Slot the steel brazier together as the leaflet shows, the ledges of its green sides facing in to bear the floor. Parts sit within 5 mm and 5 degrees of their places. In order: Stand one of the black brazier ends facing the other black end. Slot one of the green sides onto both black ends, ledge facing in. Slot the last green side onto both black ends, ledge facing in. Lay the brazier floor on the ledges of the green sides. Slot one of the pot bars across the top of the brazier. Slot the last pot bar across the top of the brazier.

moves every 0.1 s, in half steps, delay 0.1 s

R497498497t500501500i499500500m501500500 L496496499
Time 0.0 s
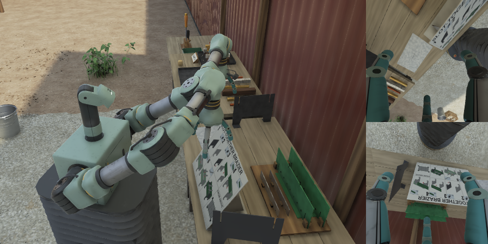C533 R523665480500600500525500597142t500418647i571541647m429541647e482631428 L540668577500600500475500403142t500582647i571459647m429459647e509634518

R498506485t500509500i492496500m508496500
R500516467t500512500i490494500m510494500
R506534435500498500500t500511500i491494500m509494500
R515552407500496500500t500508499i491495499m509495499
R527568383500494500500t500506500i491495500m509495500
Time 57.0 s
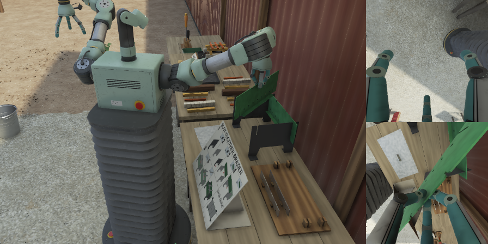C533 R590667594500600500583500444000t500491646i504505646m494504645e567595528 L339625682500600500598500482142t500582647i571459647m429459647e399591656

R476560605500406500500e557554598
R478568606500416500500e554564603
R481572587503434499500e547566588
R486570561503450499500e535558563
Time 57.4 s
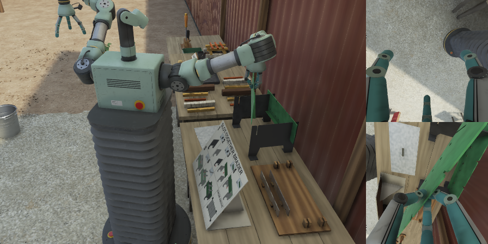C533 R587676610500600499600500492000t500491646i504504646m494504645e575602542 L340625682500600500598500482142t500582647i571459647m429459647e399591656

R490548531503466499500e521540538
Re511522522
hold
hold
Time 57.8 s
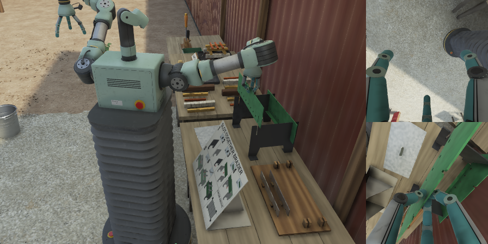C533 R586687618500600500599500515000t500491646i504504646m494505645e580609549 L340625682500600500598500482142t500582647i571459647m429459647e399591656

hold
hold
hold
hold
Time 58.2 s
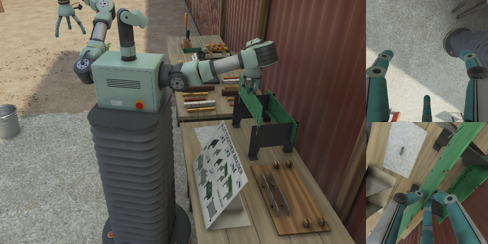C533 R586687618500600500599500516000t500491646i504504646m494504645e580610549 L339625682500600500598500482142t500582647i571459647m429459647e399591656

hold
hold
hold
R495488493
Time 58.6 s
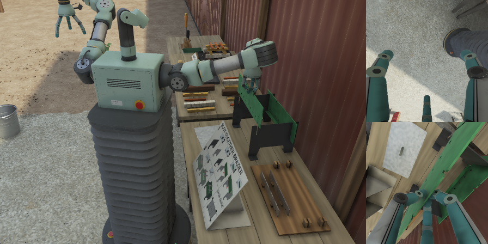C533 R586687618500600500599500516000t500491646i504504646m494504645e580610549 L340625682500600500598500482142t500582647i571459647m429459647e399591656

hold
hold
hold
hold
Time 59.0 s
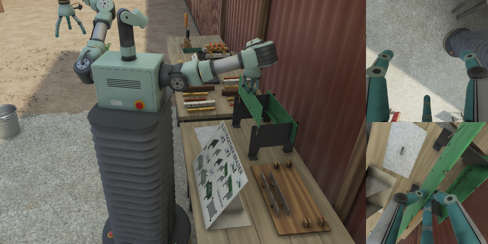C533 R586687618500600500599500516000t500491646i504504646m494504645e580610549 L340625682500600500598500482142t500582647i571459647m429459647e399591656

R497490496500498500500
hold
R497492496
R497492496500498500500
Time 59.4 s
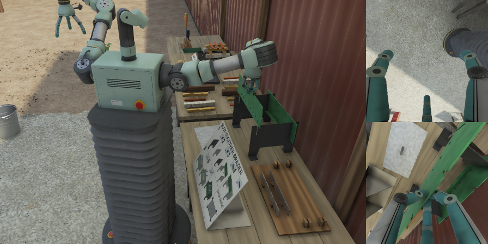C533 R586687618500600500599500516000t500491646i504504646m494504645e580610549 L339625682500600500598500482142t500582647i571459647m429459647e399591656

R497494496
R497496496500496500500
R497500496
R496504498
